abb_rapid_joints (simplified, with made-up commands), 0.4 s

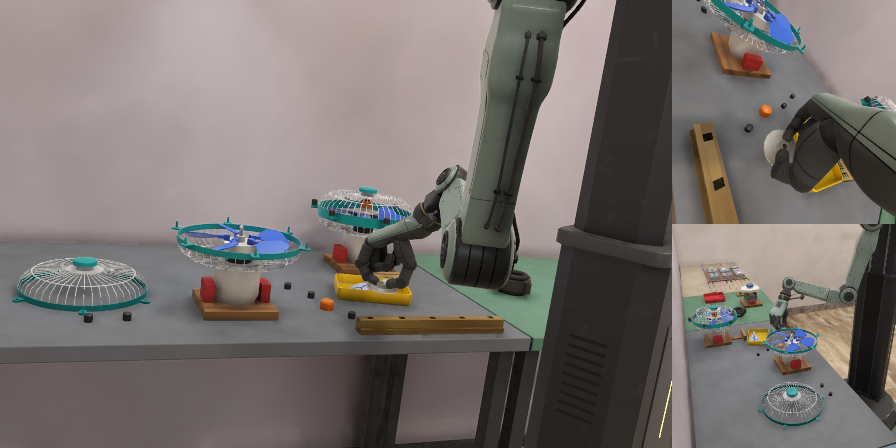R joints 53 7 99 32 -87 -59, 454 -296 60, 0 0 -100, 98 17 0, 6, tips 23 36 129, 24 72 130, 8 52 79, -14 50 71. Torso joints 722. Base. Camera -369 885 466, 62 -76 -20, -75 -65 12
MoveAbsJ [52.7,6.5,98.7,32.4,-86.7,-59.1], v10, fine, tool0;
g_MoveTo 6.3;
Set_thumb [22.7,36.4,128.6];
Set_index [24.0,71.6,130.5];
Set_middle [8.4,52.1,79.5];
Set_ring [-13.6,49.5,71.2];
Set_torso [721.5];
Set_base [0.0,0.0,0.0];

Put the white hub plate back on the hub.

MoveAbsJ [44.0,7.7,110.4,29.4,-93.8,-45.5], v300, fine, tool0;
g_MoveTo 0.0;
Set_thumb [23.1,41.0,125.7];
Set_index [25.1,64.6,127.1];
Set_middle [8.4,54.1,76.3];
Set_ring [-13.6,51.2,67.5];
Set_base [0.1,0.0,0.0];
